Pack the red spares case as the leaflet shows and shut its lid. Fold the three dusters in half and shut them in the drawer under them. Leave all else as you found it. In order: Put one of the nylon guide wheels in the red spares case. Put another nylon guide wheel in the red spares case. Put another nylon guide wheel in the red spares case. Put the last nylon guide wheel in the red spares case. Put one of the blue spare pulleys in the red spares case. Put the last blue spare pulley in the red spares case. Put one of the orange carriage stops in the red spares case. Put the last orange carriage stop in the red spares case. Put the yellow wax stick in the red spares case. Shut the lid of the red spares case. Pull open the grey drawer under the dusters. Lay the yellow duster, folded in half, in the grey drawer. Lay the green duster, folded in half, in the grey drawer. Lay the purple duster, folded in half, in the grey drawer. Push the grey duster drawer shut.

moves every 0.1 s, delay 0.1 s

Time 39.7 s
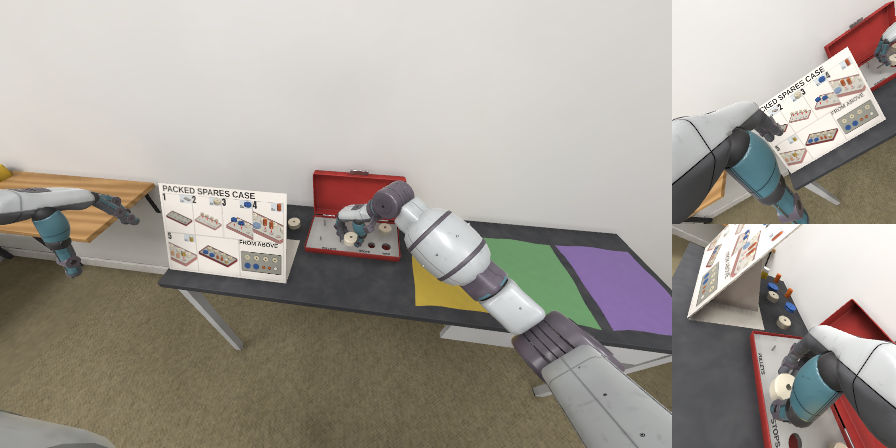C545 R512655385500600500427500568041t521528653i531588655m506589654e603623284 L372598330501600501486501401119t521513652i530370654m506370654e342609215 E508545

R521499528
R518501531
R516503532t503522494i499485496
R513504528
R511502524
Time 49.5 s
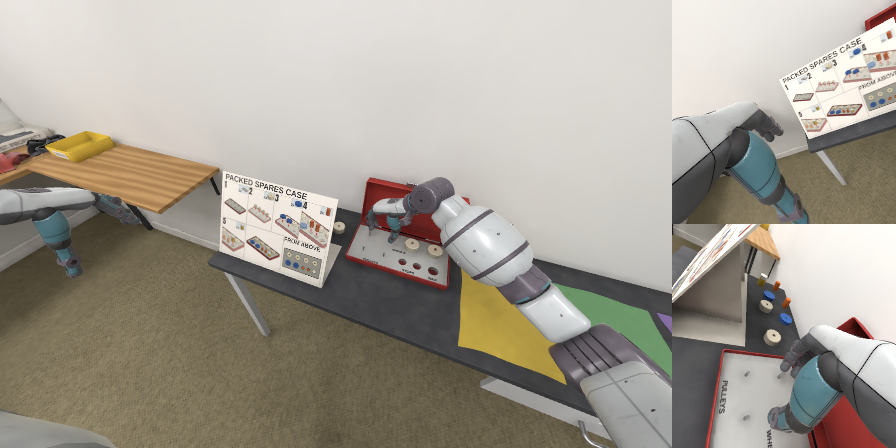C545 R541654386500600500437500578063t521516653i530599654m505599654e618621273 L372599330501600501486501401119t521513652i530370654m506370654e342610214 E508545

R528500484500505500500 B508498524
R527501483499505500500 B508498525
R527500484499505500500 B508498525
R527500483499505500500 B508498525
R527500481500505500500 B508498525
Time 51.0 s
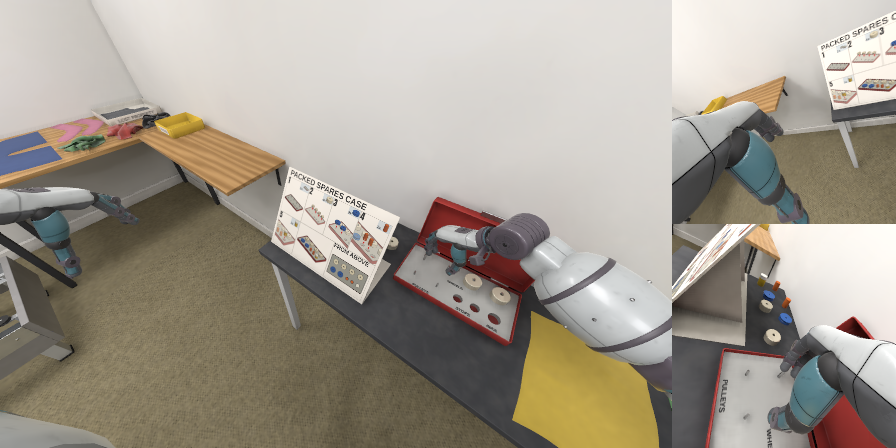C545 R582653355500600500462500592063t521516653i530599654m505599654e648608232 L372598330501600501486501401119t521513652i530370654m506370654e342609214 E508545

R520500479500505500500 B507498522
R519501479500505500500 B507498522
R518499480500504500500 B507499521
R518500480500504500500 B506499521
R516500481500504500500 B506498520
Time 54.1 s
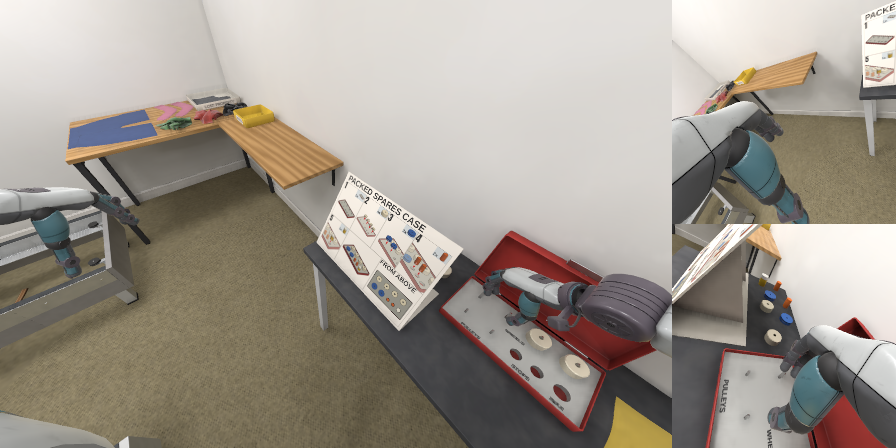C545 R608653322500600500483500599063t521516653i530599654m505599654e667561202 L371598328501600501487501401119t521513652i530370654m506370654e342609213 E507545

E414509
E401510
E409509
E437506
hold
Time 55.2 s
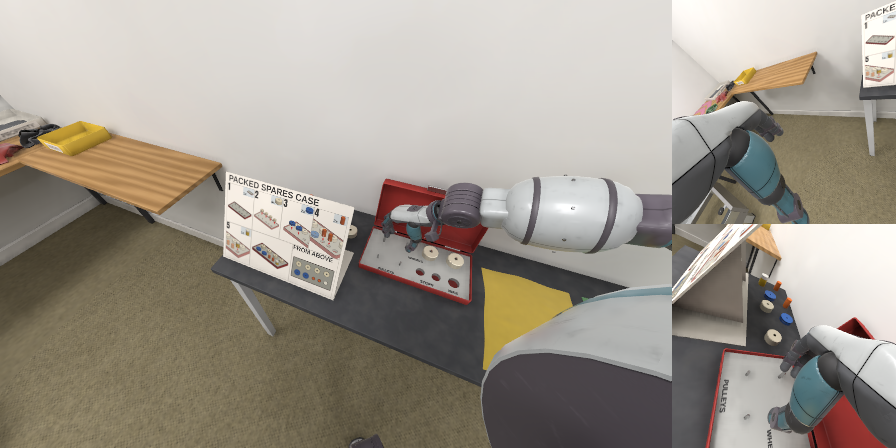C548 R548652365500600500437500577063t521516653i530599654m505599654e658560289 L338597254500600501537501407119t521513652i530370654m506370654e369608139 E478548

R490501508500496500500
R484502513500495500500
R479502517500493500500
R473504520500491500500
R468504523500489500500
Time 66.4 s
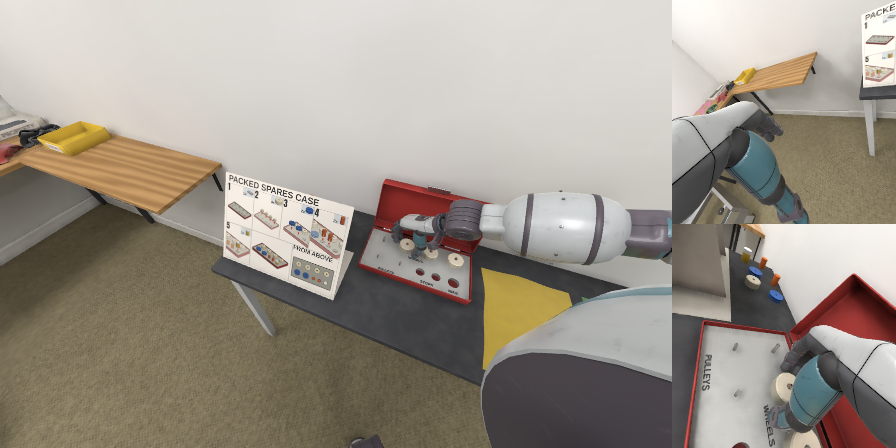C548 R558665369500600500447500585062t522517653i530599654m506599654e659563287 L338597254500600501537501407119t521513652i530370654m506370654e369608139 E478548

R500478500
R497475501500499500500
R487479506500495500500
R475488511499491500500
R467495515499488500500
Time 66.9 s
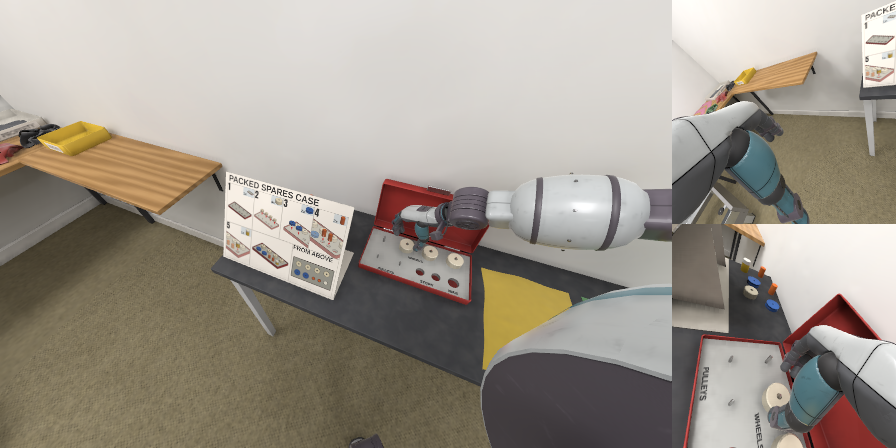C548 R555655370500600500443500582062t522517653i530599654m506599654e658563289 L338597254500600501537501407119t521513652i530370654m506370654e370608139 E478548

R463498517500486500500
R460499517500486501500
R460500517500486501500
R461502518500487500500
R462504519501488500500
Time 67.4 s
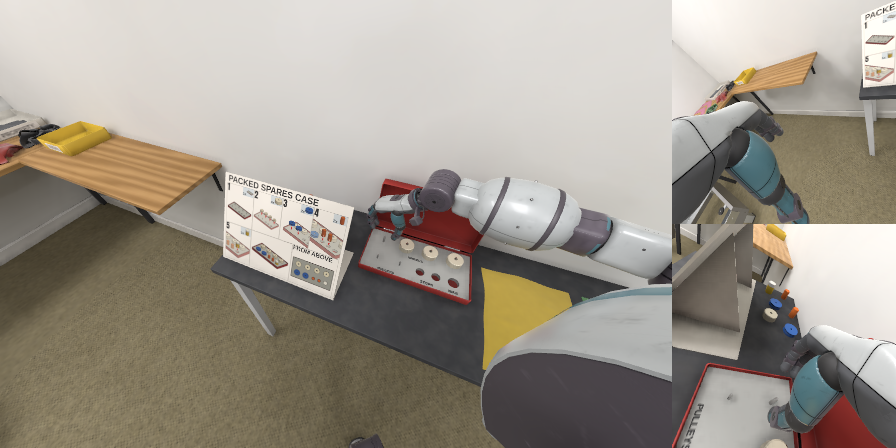C548 R534654379500600499424500565062t522517653i530599654m506599654e644593297 L338597254500600501537501407119t521513652i530370654m506370654e369608139 E478548

R463506520501489500500
R463506520500490500500
R463507520500490500500
R463507520501490500500
R463507519501491501500
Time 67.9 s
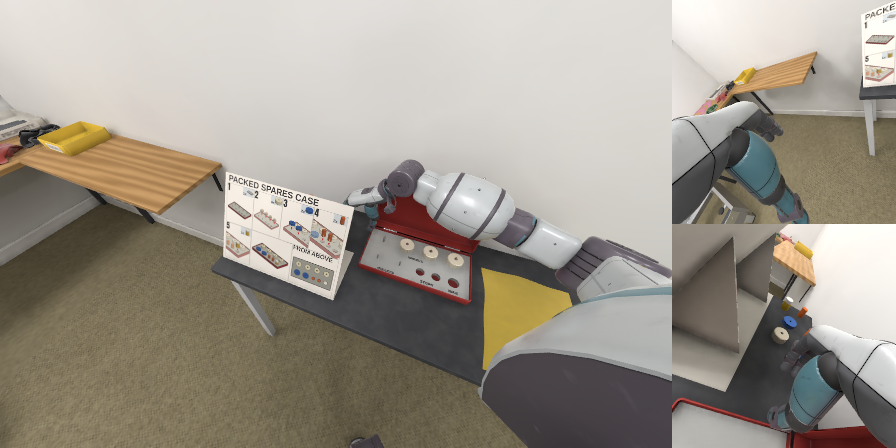C548 R514657390500600500412501548062t522517653i530599654m506599654e623608310 L338597254500600501537501407119t521513652i530370654m506370654e369608139 E478548

R462506517500493501500
R461505514500494500500
R460504512501495500500
R459504511501496500500
R460503511501496500500
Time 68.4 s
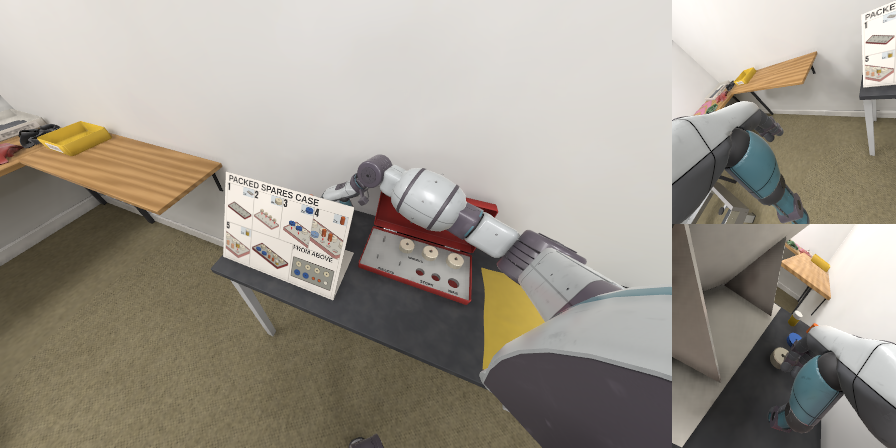C548 R493660398500600499407500536062t522517653i530599654m506599654e602615320 L338597254500600501537501407119t521513652i530370654m506370654e369608139 E478548

R464503510500496500500
R470503509500497500500
R478502506501498500500
R485501504501498500500
R492500502
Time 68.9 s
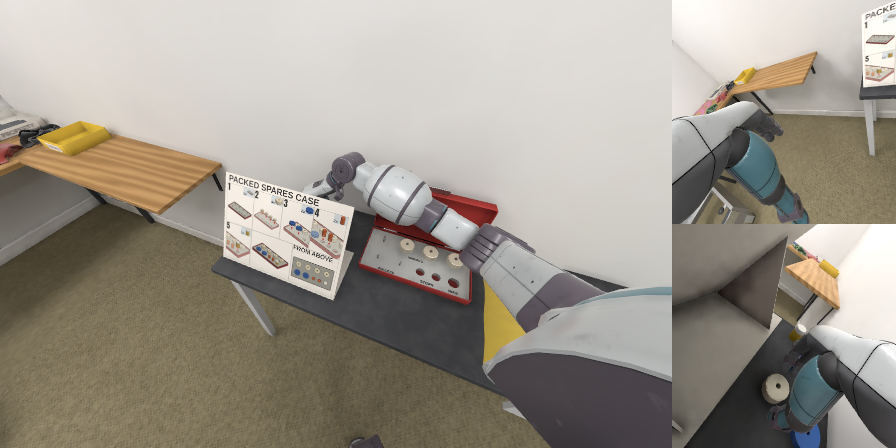C548 R477662402501600500405501531062t522517653i530599654m506599654e588617326 L338597254500600501537501407119t521513652i530370654m506370654e370608139 E478548

hold
hold
hold
R500504500
R500509499
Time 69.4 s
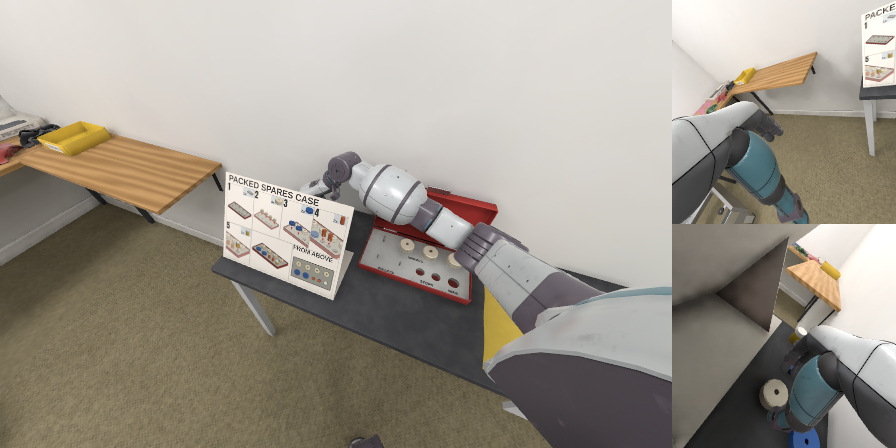C548 R475662403500600500405500530062t522517653i530599654m506599654e587617327 L338597254500600501537501407119t521513652i530370654m506370654e369608139 E478548

R500515498500500501500
R500517498
R500515498
R500510498
R500506499
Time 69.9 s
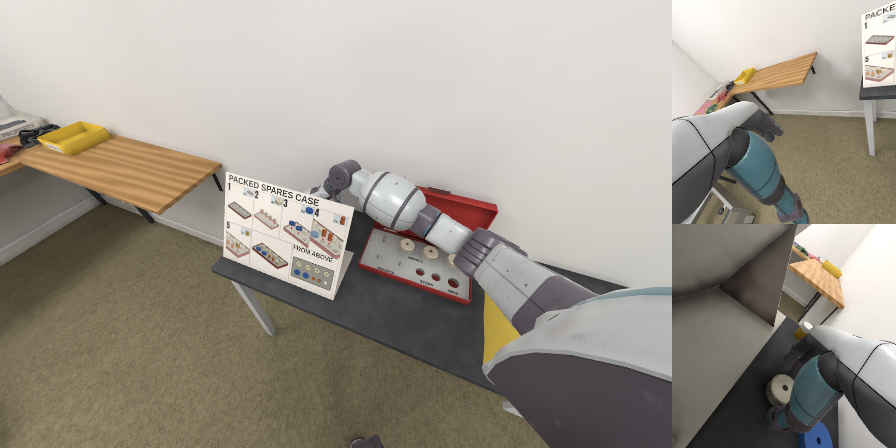C548 R475669402500600500405500530062t522517653i530599654m506599654e587620324 L338597254500600501537501407119t521513652i530370654m506370654e369608139 E478548

hold
hold
hold
Rt500504500i500497500m500497500
Rt500508500i500493500m500493500
Rt500510500i500490500m500490500
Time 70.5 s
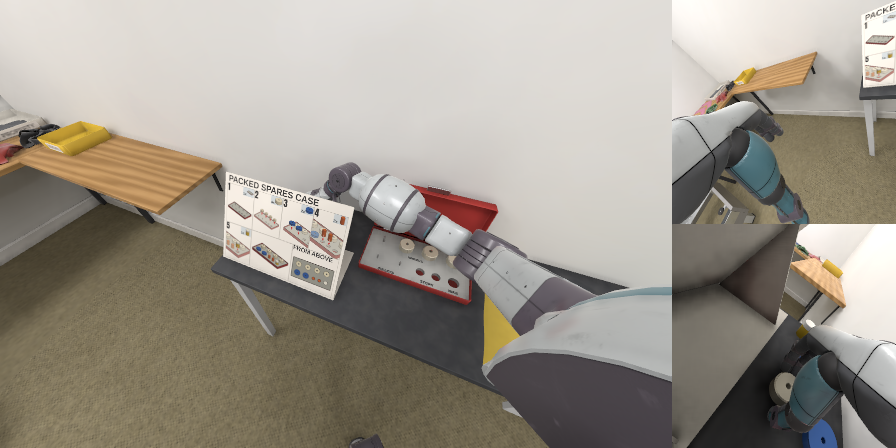C548 R475670402499600500405500530056t522520653i530596654m506596654e587620324 L338597254500600501537501407119t521513652i530370654m506370654e369608139 E478548

Rt500510500i500489500m500489500
Rt500504500i500498500m500499500
Rt501511498i500495499m500499499
Rt501520496i500490498m500496498
Rt501520495i500488497m500494498
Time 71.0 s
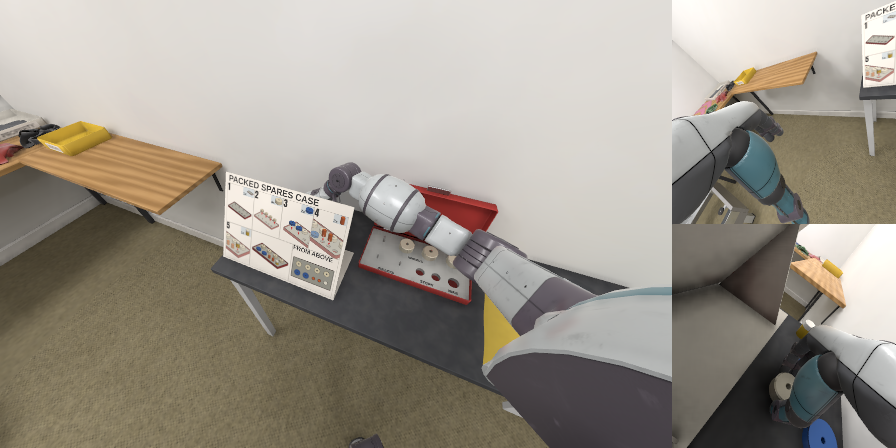C548 R475670402499600500405500530042t522528653i530590654m506591654e587620324 L338597254500600501537501407119t521513652i530370654m506370654e369608139 E478548

Rt502521495i500485497m500491498
Rt502521495m500490498
hold
Ri499485497
hold
R500497500
R501492501
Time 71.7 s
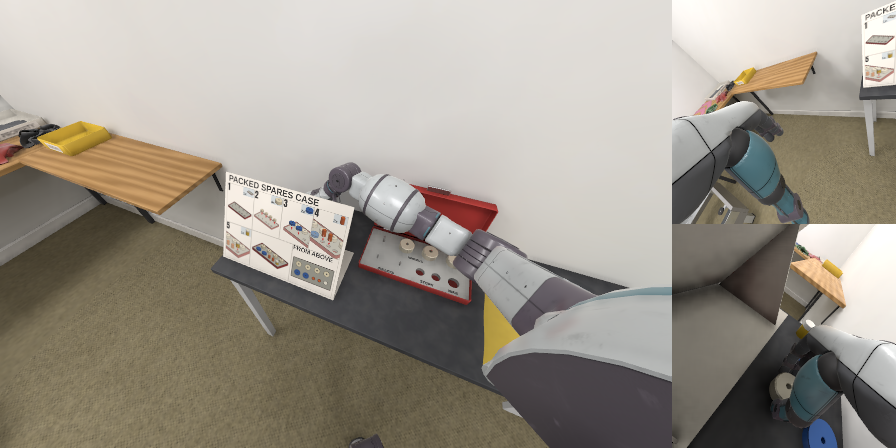C548 R475670402499600500405500530041t522529653i530589654m505590654e587620324 L338597254500600501537501407119t521513652i530370654m506370654e369608139 E478548

R503485503500501500500
R506481503
R513481500500501499500
R523486495500502499500
R531491491500504500500
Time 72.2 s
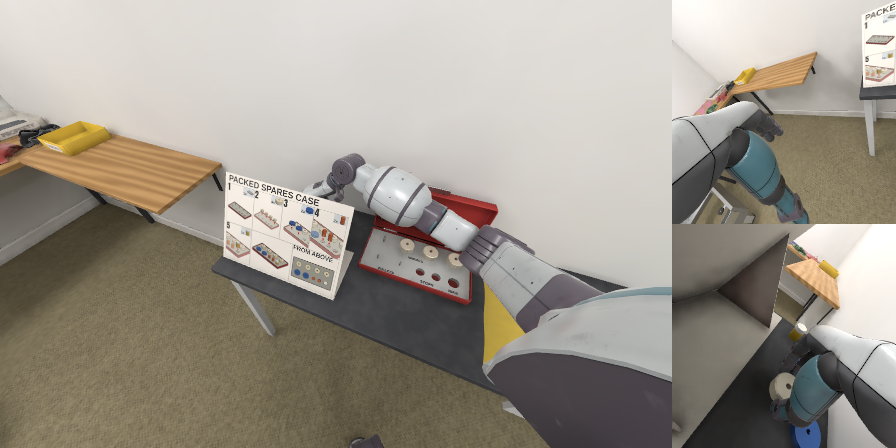C548 R481661402500600500405500532041t522529653i530589654m505590654e593617324 L338597254500600501537501407119t521513652i530370654m506370654e370608139 E478548

R535495489500505500500e536492487
R535495489500504500500
R535495489499504500500
R535496488499505500500
R535495488499506500500
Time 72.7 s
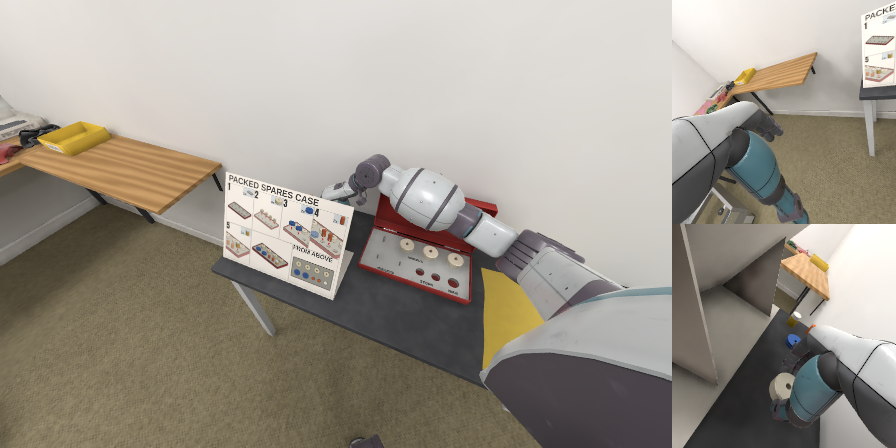C548 R500659396500600500409500540041t522529653i530589654m505590654e612613316 L338597254500600501537501407119t521513652i530370654m506370654e370608139 E478548

R534495486500508500500
R533494483500511500500
R532493481499513500500
R531493481499514500500
R530495482500514500500
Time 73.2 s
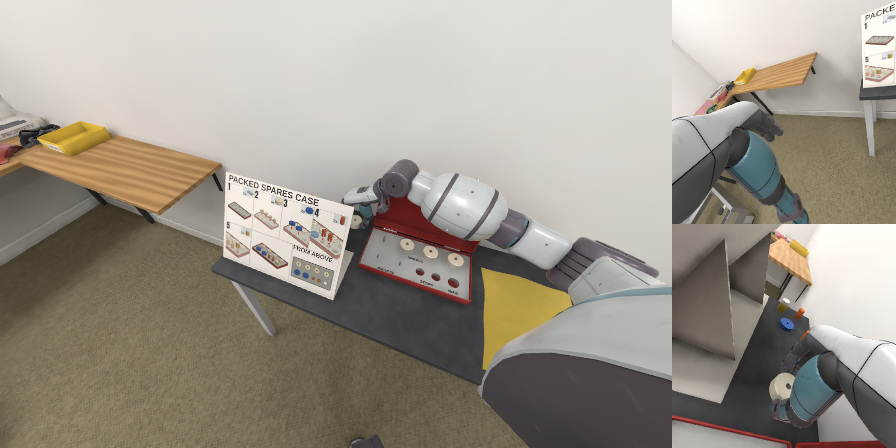C548 R517655387500600500419500559041t522529653i530589654m505590654e630605305 L338597254500600501537501407119t521513652i530370654m506370654e370608139 E478548

R530496484500514500500
R530498486499514500500
R529501487499514500500
R526502488500514499500
R523501490500512499500
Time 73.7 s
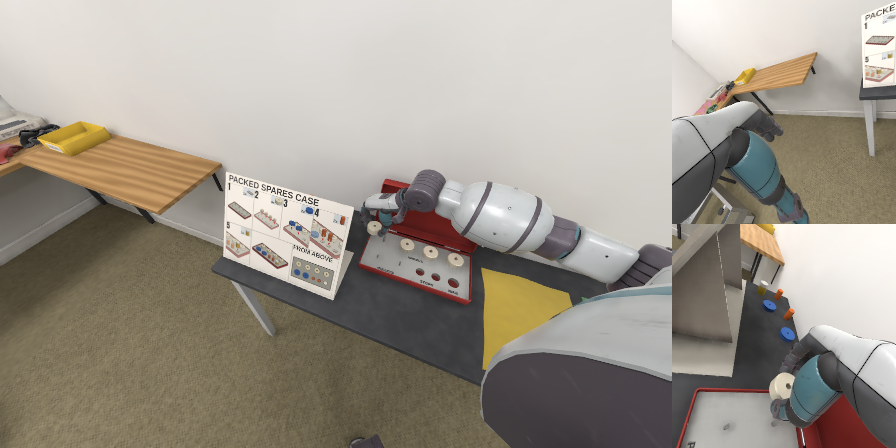C548 R533655379500600500437500578041t522529653i530589654m505590654e644595294 L338597254500600501537501407119t521513652i530370654m506370654e369608139 E478548

R518501493500509499500
R513501495500507500500
R508501497500505500500
R503500498
R501500499500500499500
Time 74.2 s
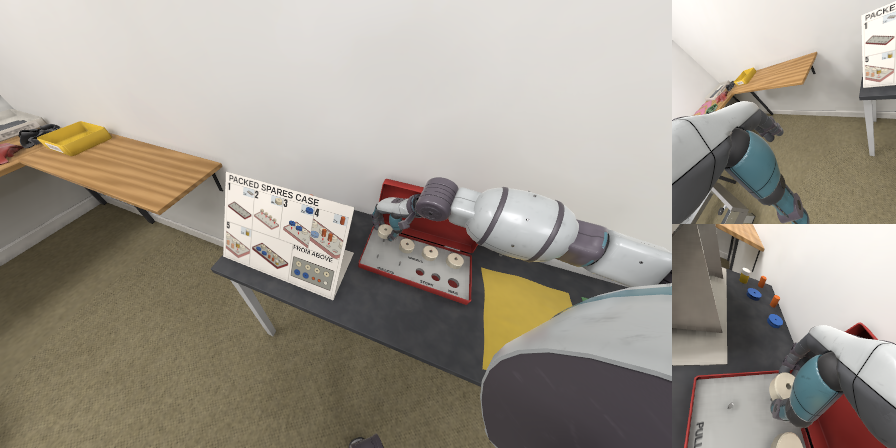C548 R539655376499600500447500585041t522529653i530589654m505590654e649591290 L338597254500600501537501407119t521513652i530370654m506370654e369608139 E478548

hold
hold
R500501500
R501503500
R502505500
R501506500
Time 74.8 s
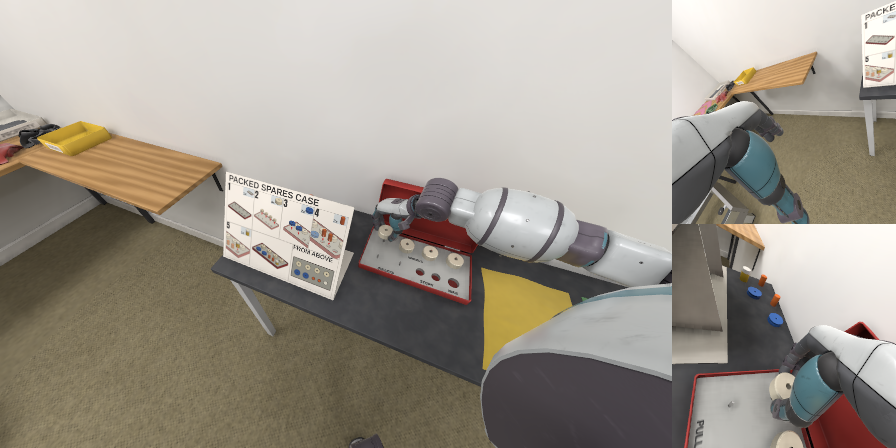C548 R540656376500600500447500585041t522529653i530589654m505590654e649591290 L338597254500600501537501407119t521513652i530370654m506370654e369608139 E478548

R500506500
R500505500
R500505500
R500506500
R500506500
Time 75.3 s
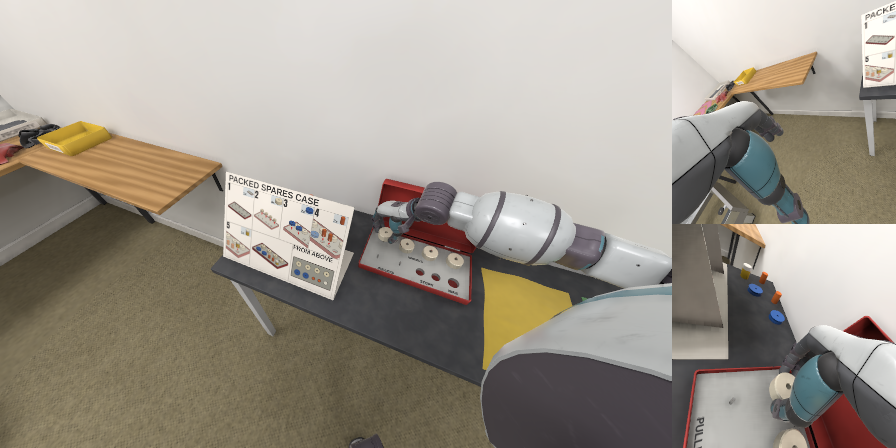C548 R540659376500600500447500585041t522529653i530589654m505590654e648593289 L338597254500600501537501407119t521513652i530370654m506370654e369608139 E478548

R500506500
R500506500
R500506499
R500505499
R500505500
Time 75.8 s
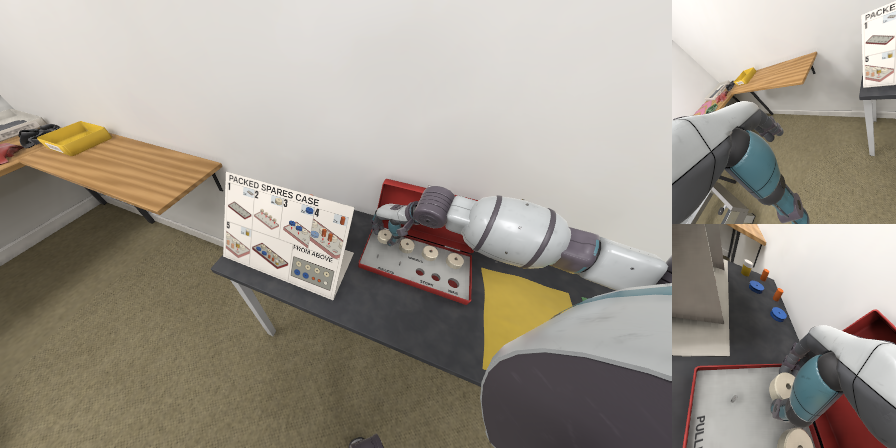C548 R540662376500600500447500585041t522529653i530589654m505590654e648594288 L338597254500600501537501407119t521513652i530370654m506370654e369608139 E478548

R500506500
R500506500
R500506500
R500506500
R500505500
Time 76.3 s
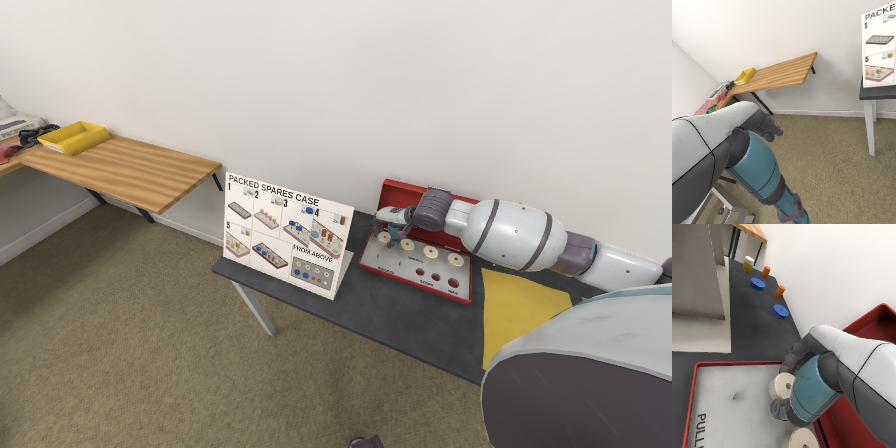C548 R540665376500600500447500585041t522528653i530589654m505590654e647596288 L338597254500600501537501407119t521513652i530370654m506370654e369608139 E478548

hold
hold
hold
R500500501500500500500
hold
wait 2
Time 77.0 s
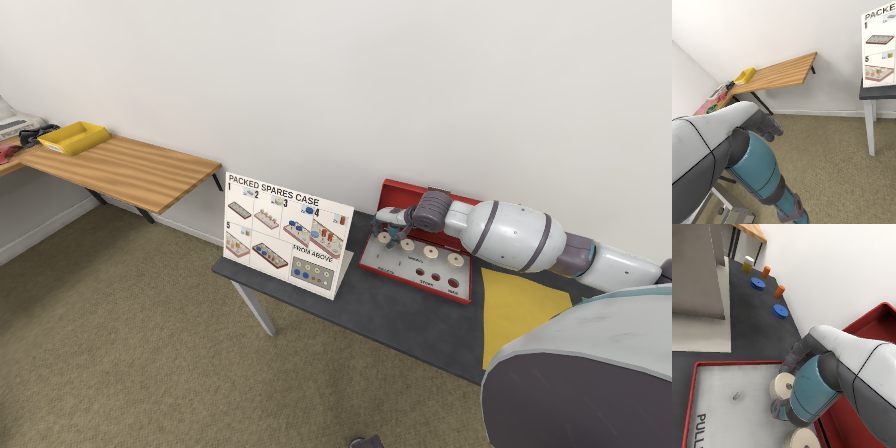C548 R540665377500600501447499585041t521528653i529589654m505589654e647596288 L338597254500600501537501407119t521513652i530370654m506370654e369608139 E478548

Rt501521495i500486497m501492498
R500501500t500510498i500493499m501496499
Rt500499500i499500500m499500500
Ri500501500m500501500
Ri500501500m500501500
Rt501500500i500501500m500501500
Rt500499500i500501500m500502500
Rt500494500i500505500m500505500
Rt500492500i500507500m500505500
Rt500494500i500508500
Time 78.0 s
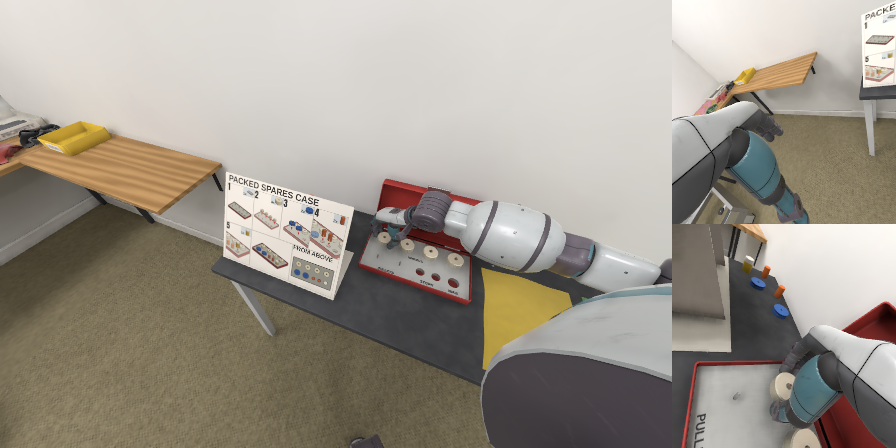C548 R540666377500600501447500585051t521523653i529593654m505594655e647596288 L338597254500600501537501407119t521513652i530370654m506370654e369608139 E478548

Rt500498500i500504500m501501500
Ri500499500
hold
hold
R500495499t500498500i500501500m500503500
R500489499499500500500t500496500i500503500m500504500
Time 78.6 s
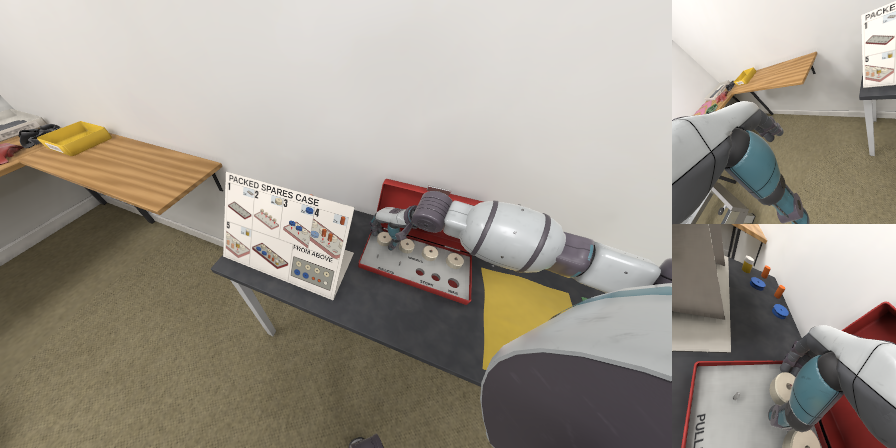C548 R540666377500600501447500585057t521519653i529597654m506596655e647596288 L338597254500600501537501407119t521513652i530370654m506370654e369608139 E478548

R500481499
R498477500500499500500
R489481505500494500500
R480491511499489500500
R473498514499486500500
